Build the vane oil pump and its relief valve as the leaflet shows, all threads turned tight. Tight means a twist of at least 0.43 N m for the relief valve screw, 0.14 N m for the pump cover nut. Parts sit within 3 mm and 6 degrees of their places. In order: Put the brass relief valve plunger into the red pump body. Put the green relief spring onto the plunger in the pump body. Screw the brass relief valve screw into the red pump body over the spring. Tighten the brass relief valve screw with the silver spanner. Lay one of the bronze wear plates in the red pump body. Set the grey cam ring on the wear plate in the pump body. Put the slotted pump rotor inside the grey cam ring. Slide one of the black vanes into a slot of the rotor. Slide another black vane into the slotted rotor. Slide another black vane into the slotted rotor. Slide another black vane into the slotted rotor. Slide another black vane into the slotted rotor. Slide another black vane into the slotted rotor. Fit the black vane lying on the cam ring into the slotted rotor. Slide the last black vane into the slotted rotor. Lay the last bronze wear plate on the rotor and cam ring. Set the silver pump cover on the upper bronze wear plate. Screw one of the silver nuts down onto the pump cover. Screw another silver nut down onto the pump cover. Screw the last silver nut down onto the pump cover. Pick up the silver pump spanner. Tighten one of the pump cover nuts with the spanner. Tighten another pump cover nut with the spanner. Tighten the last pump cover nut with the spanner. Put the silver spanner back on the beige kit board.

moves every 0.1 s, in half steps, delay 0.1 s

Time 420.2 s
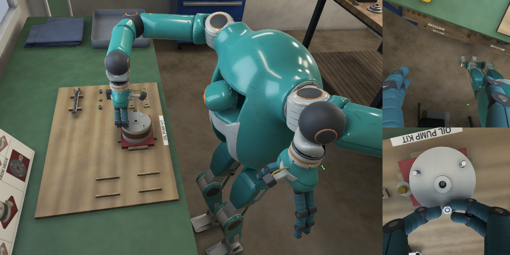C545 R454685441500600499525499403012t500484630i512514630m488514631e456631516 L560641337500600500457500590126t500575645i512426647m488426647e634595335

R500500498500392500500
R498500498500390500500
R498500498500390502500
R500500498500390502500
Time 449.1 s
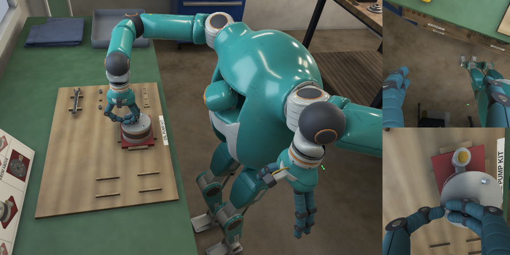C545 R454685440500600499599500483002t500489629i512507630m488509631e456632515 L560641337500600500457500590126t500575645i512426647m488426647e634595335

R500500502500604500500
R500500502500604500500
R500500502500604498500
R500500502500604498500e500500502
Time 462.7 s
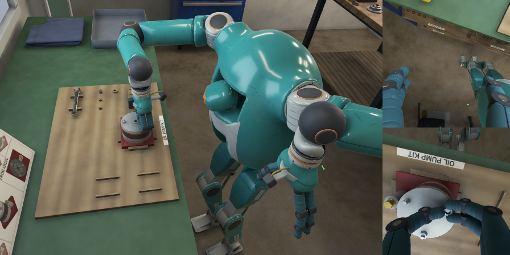C545 R472685435500600499524499403000t500490629i512506630m488507630e456637508 L560641337500600500457500590126t500575645i512426647m488426647e634595335

R502500500500608500500
R502500500500610498500
R502500498500608498500
R500500498500608500500e498492498
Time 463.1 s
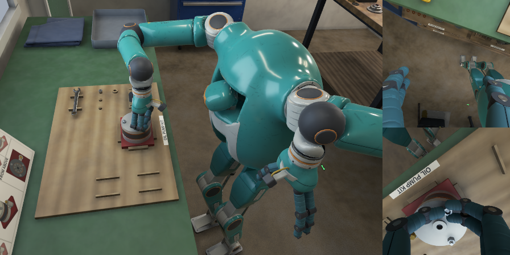C545 R472685435500600499447499415000t500490629i512506630m488507630e456639507 L560641337500600500457500590126t500575645i512426647m488426647e634595335

R500500498500608500500e496478501
R500500498500608500500
R500500498500610498500
R500502498500610498500
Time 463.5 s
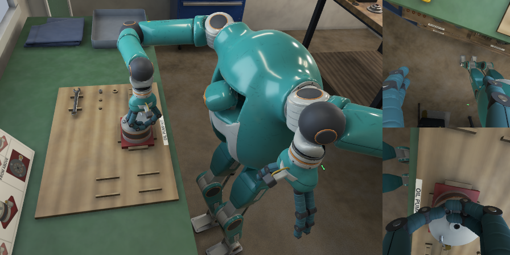C545 R473685435500600499402499478000t500489629i512506630m488507630e456638507 L560641337500600500457500590126t500575645i512426647m488426647e634595335

R500500498500608500500
R500500498502608500500
R498498498500602500500
R498498498500564500500
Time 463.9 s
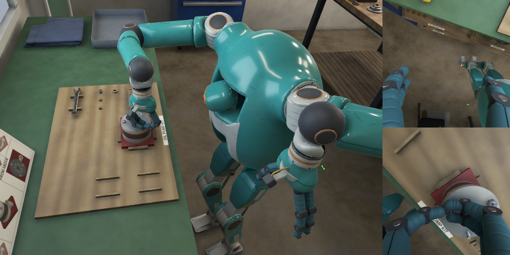C545 R472685434500600500416500554000t500489629i512506630m488507630e456640506 L560641337500600500457500590126t500575645i512426647m488426647e634595335

hold
R500500500
hold
Rt500505497i500497498m500496498
Rt500502499i500499499m500498499
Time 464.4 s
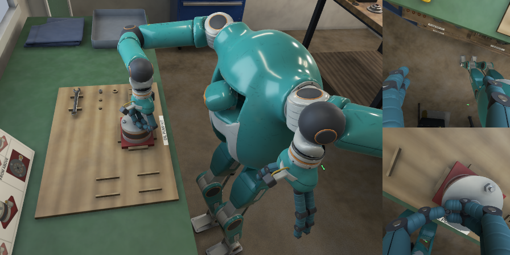C545 R472685434500600499428500569002t500488630i512507631m488508631e456640506 L560641337500600500457500590126t500575645i512426647m488426647e634595335

Rt500499500i500501500m500501500
Rt500498500i500502500m500502500
Rt500497500i500503500m500503500
Rt500496500i500505500m500504500
Rt500495500i500507500m500506500
Rt500498500i500507500m500506500
Ri500504500m500504500
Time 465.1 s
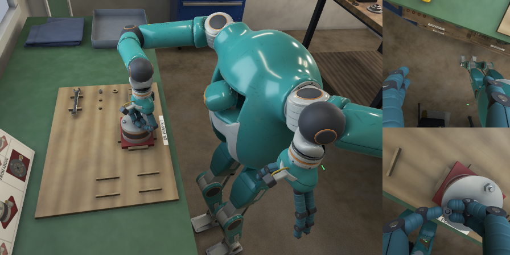C545 R472685434500600499428500569012t500484630i512513631m488513631e456640506 L560641337500600500457500590126t500575645i512426647m488426647e634595335

Rt500501500i500501500m500501500
R500500500500494500500
R498498502500456498500e499488504
R498496502500416498500
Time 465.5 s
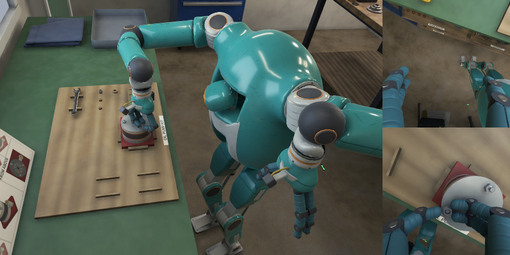C545 R472685434500600499424500565014t500484630i512515631m488515631e456639506 L560641337500600500457500590126t500575645i512426647m488426647e634595335

R498498502498396500500
R500500502498390500500
R500500502498390500500
R500498502500390500500
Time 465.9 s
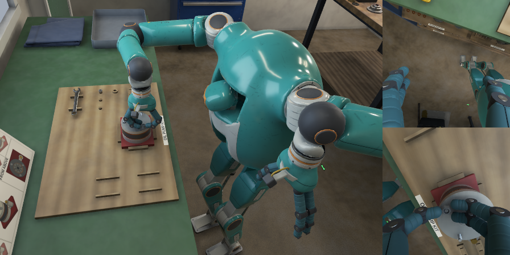C545 R472685435501600499400501495013t500484630i512515630m488515631e456637507 L560641337500600500457500590126t500575645i512426647m488426647e634595335

R498500502500390500500
R498500500498390500500
R498500500498390500500
R500500502498390502500
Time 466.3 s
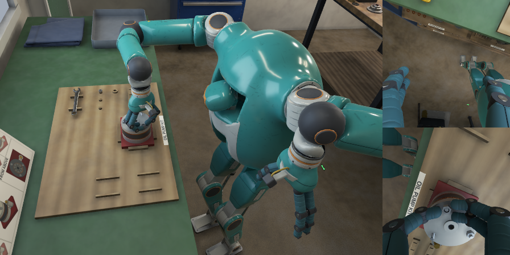C545 R472685435501600499434500425013t500484630i512515630m488515631e456636508 L560641337500600500457500590126t500575645i512426647m488426647e634595335

R500500500500390502500
R498500500500390500500e498486500
R498500500500390500500
R498500500498392500500
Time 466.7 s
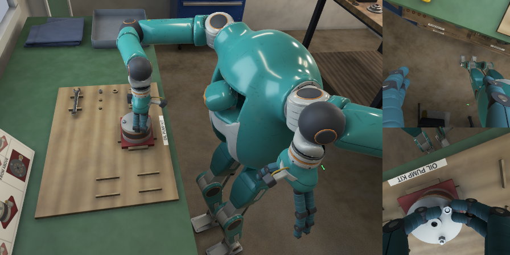C545 R472685435501600499509499400013t500484630i512515630m488515631e455634508 L560641337500600500457500590126t500575645i512426647m488426647e634595335

R498500498498390500500
R498500498498390500500
R500500498500390500500
R500500500500390502500
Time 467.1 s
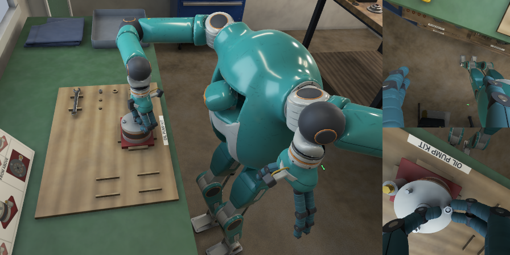C545 R471685435501600499578499438013t500484630i512515630m488515631e455634508 L560641337500600500457500590126t500575645i512426647m488426647e634595335

R500500500498392502500
R500500498498392500500
R500500498500390500500
R500500498500390500500
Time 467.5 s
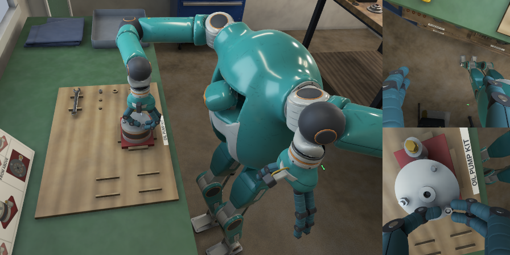C545 R471685435501600499599499513013t500484630i512515630m488515631e455633508 L560641337500600500457500590126t500575645i512426647m488426647e634595335

R500500498498390500500e498490500
R502500498498390500500
R502500500498390502500
R502502500498398502500
